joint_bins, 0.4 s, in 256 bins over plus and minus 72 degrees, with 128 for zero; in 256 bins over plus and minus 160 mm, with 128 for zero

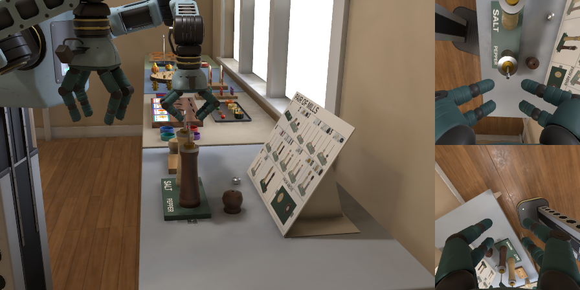R joints 115 95 -89 130 -74 111 51, 314 -361 342, 0 0 -100, -98 21 0, 48, tips 18 -32 131, 19 32 131, -19 32 131, -19 -32 131. L joints 106 7 -102 89 -74 80 96, 426 -47 245, 0 0 -100, 95 30 0, 35, tips 19 26 110, 19 -25 110, -19 -25 109, -19 25 110. Torso joints 754. Base. Camera 606 -1130 542, -10 95 -31, 99 11 1

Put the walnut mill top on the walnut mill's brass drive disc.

128 128 128 128 128 128 128 110 128 128 128 128 128 128 128 128 128 128 128 128 128 128 128 128 128 128 128 94 128 132 133 128 123 134 128 123 134 128 133 134 128 128 128 128
